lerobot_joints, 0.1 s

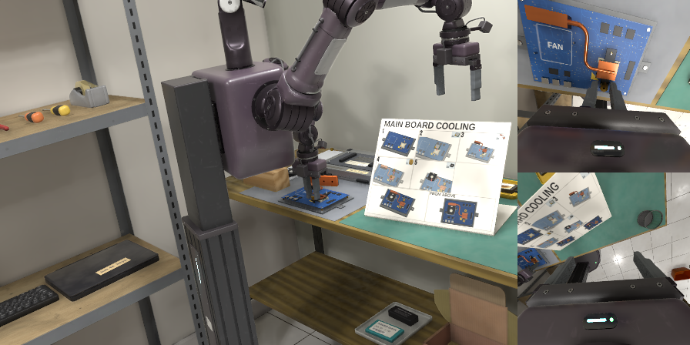R joints -18 146 24 91 -81 52 117, 471 -350 390, 0 0 -100, 0 -100 0, 110. L joints 90 37 -114 134 -72 -17 25, 280 121 43, 0 0 -100, 36 -93 0, 22. Torso joints 723. Base. Camera -500 -1446 717, 34 89 -31, 90 -40 -15
{"right_j1.pos": -18.5, "right_j2.pos": 146.4, "right_j3.pos": 23.7, "right_j4.pos": 91.1, "right_j5.pos": -81.2, "right_j6.pos": 52.0, "right_j7.pos": 117.3, "right_grip.pos": 100, "left_j1.pos": 89.9, "left_j2.pos": 37.3, "left_j3.pos": -113.8, "left_j4.pos": 133.6, "left_j5.pos": -72.0, "left_j6.pos": -16.5, "left_j7.pos": 25.1, "left_grip.pos": 20, "t1.pos": 723.2, "forward.pos": 0.0, "left.pos": 0.0, "turn_left.pos": 0.0}

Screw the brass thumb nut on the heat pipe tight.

{"right_j1.pos": -18.4, "right_j2.pos": 146.5, "right_j3.pos": 23.7, "right_j4.pos": 90.9, "right_j5.pos": -81.2, "right_j6.pos": 52.2, "right_j7.pos": 117.1, "right_grip.pos": 100, "left_j1.pos": 90.9, "left_j2.pos": 36.7, "left_j3.pos": -114.7, "left_j4.pos": 133.7, "left_j5.pos": -71.4, "left_j6.pos": -16.2, "left_j7.pos": 55.0, "left_grip.pos": 20, "t1.pos": 722.4, "forward.pos": 0.0, "left.pos": 0.0, "turn_left.pos": 0.0}
